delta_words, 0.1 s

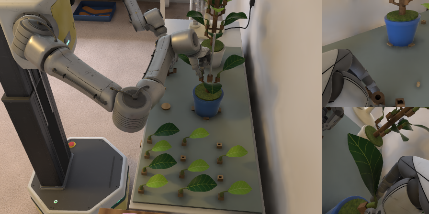R 152 806 1054, 22 97 -9, 43 -1 91, 3, tips 16 37 134, 17 64 135, 7 48 68, -12 46 60. L 19 932 1282, -17 89 -43, -93 0 36, 9, tips 15 -32 135, 16 -67 136, 7 -47 80, -11 -43 71. Base. Camera 998, -1 68 73, 100 1 0

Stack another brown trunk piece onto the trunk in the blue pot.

R up 6 open 10t499493500i499507500m500499505r500499506 L right 0 close 9t501497500i501504500m500500500r500500499 B500500500
